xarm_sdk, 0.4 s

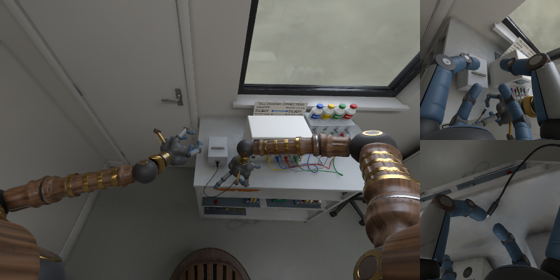R 570 -161 860, -1 0 -100, 90 44 -1, 24, tips 0 -22 163, 146 0 158, 0 21 163, -145 0 159. L 625 91 1133, 80 -47 -38, 36 -12 92, 56, tips 0 38 179, 38 0 179, 0 -37 179, -38 0 179. Base. Head 0 50. Camera 114 0 1754, 64 0 -77, 0 -100 0
right.set_servo_cartesian([569.7, -161.5, 860.5, -179.7, -0.1, 116.0])
right.set_gripper_position(104)
right.move_thumb(0.0, -22.2, 162.5)
right.move_index(145.8, -0.1, 157.6)
right.move_middle(-0.2, 21.4, 162.6)
right.move_ring(-144.5, -0.2, 158.9)
left.set_servo_cartesian([625.3, 90.6, 1132.9, 112.3, 4.1, 61.4])
left.set_gripper_position(242)
left.move_thumb(0.0, 37.8, 178.9)
left.move_index(38.1, 0.1, 179.2)
left.move_middle(-0.4, -37.4, 178.8)
left.move_ring(-37.8, 0.1, 178.7)
base.move(0.0, 0.0, 0.0)
head.move(0.1, 50.1)

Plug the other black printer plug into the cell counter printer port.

right.set_servo_cartesian([569.8, -161.9, 832.4, -180.0, 0.1, 115.7])
right.set_gripper_position(103)
right.move_thumb(0.0, -21.7, 162.3)
right.move_index(145.2, -0.2, 158.3)
right.move_middle(-0.1, 21.3, 162.5)
right.move_ring(-146.5, -0.2, 157.6)
left.set_servo_cartesian([625.2, 90.8, 1133.3, 112.3, 4.1, 61.4])
left.move_index(38.0, 0.2, 179.2)
left.move_middle(0.1, -37.7, 178.9)
left.move_ring(-37.9, 0.0, 178.6)
base.move(0.1, 0.0, 0.0)
